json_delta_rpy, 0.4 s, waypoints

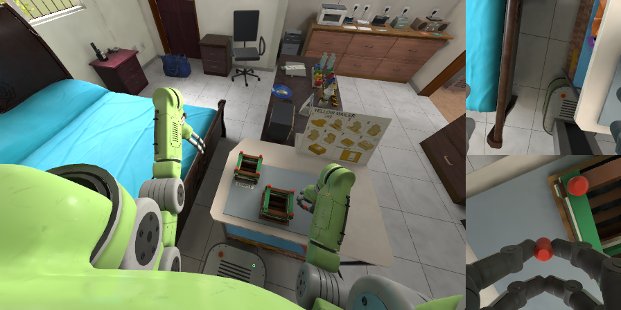R 410 -236 151, 0 0 -100, 32 95 0, 10, tips 18 -12 146, 18 14 146, -18 7 143, -18 -5 143. L 471 347 282, 0 0 -100, 18 -98 0, 126, tips 18 74 147, 18 -74 147, -18 -74 147, -18 74 147. Base. Camera 102 20 846, 56 16 -81, 27 -96 0

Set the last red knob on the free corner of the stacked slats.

{"right": {"position": {"x": 22.9, "y": 84.9, "z": 17.2}, "rotation": {"roll": 0.2, "pitch": 0.0, "yaw": 0.0}, "grip": 0.00, "thumb": {"thumb_x": 0.0, "thumb_y": 13.9, "thumb_z": -6.0}, "index": {"index_x": 0.0, "index_y": -19.9, "index_z": -9.4}, "middle": {"middle_x": 0.0, "middle_y": -10.7, "middle_z": -5.5}, "ring": {"ring_x": 0.0, "ring_y": 11.1, "ring_z": -5.8}}, "left": {"position": {"x": 0.1, "y": 0.1, "z": -0.1}, "rotation": {"roll": -0.1, "pitch": 0.0, "yaw": 0.0}}}
